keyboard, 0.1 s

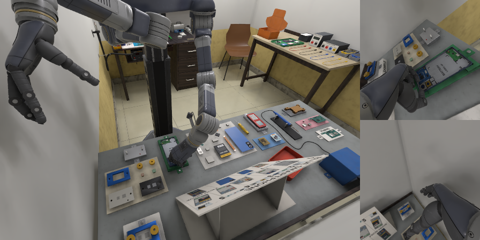R -217 183 261, 54 82 -21, -55 15 -82, 96, tips 15 -12 123, 21 106 124, 4 106 125, -13 107 122, -28 104 102. L 12 626 413, 10 99 8, 93 -12 35, 12, tips 17 -28 106, 17 -66 108, 6 -43 72, -10 -40 64, -22 -40 57. Base. Camera 654, 0 68 73, 100 -1 0

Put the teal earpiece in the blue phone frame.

L> d1 r4 k2 e1 j1 x4 thumb 0 1 -1 index 0 -1 -1
